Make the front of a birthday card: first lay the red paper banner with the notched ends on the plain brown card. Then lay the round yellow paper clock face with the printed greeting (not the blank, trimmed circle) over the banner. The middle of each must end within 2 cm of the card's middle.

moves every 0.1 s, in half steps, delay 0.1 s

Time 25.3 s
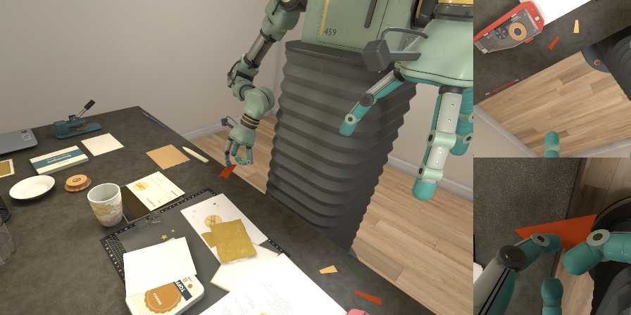C533 R501627440463592486586539533010t500501646i517509609m483510608e509576517 L555542320500600500434500575142t500582647i571459647m429459647e625487313

R526444513
R523452510
R515470507
hold
R504494503
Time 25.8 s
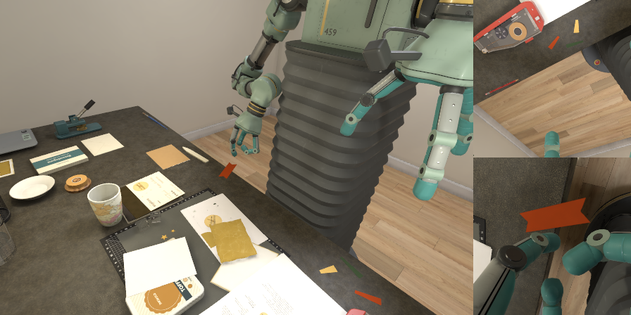C533 R505618442463592486586540533010t500500647i517509609m483510608e513578518 L556542320500600500434500575142t500582647i571459647m429459647e625487313

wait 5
R500500502
hold
hold
hold
Rt500499500m500500501
Rt500488504i503502510m497502511
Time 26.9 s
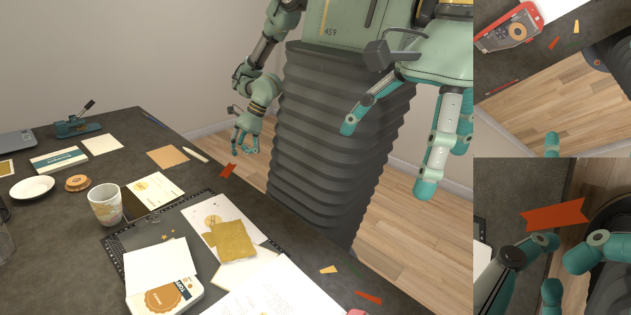C533 R505618442463592486586540533010t500500647i517509609m483510608e513578518 L556542320500600500434500575142t500582647i571459647m429459647e625487313

Rt500461509i517510531m483510531
Rt500437504i540523537m460523537
Rt500441498i548528525m452527525
Rt500456491i534520508m466519508
Ri518511498m482511498
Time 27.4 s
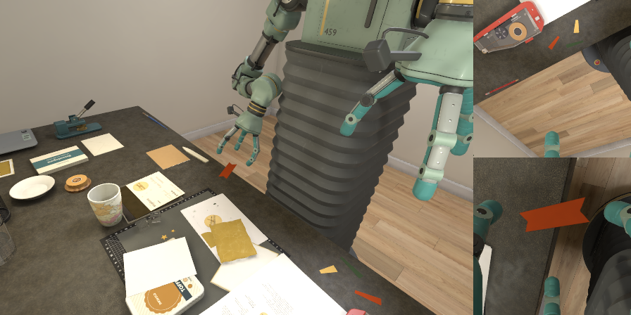C533 R505618442463592486586540533120t500434652i560534649m440534649e513578518 L556542320500600500434500575142t500582647i571459647m429459647e625487313

Rt500490496i507504498m493504498
hold
R502498502500498502500t500505500i497498500m503498500
R501500506493488507500t500515500i489494500m511494500
R502502511488476512500t500513500
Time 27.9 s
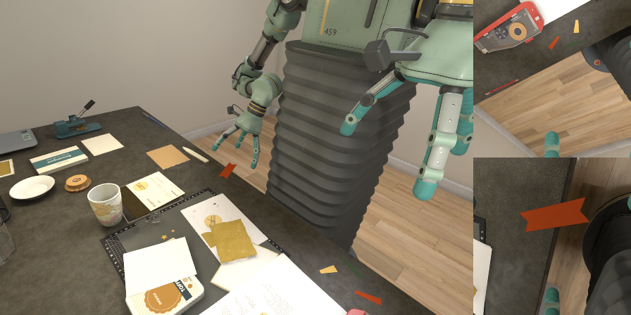C533 R505618442463592485585540534140t500422647i568539647m432539647e513578518 L556542320500600500434500575142t500582647i571459647m429459647e625487313

R498506520481466517500t500509500i491495500m509495500
R499508526478462519500t500505500i490494500m510494500
R498512532478460519500t500504500i490494500m510494500
R500514536478460519500t500505500i490494500m510494500
R499516542478460519500t500506500i490494500m510494500
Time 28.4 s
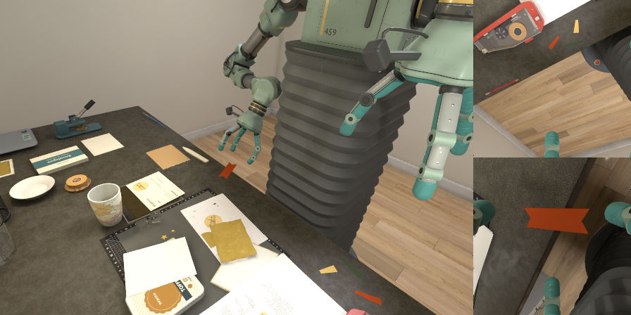C533 R505620445458584466571554546105t500437647i551530647m449529647e504567529 L556542321500600500434500575142t500582647i571459647m429459647e625487313

R498518544476460518500t500507500i490494500m510494500
R498522544476460518500t500508500i490494500m510494500
R497528538476458518500t500509500i490494500m510494500
R498534532478458519500t500509500i490494500m511494500
R500540524478458519500t500508500i489494500m511494500
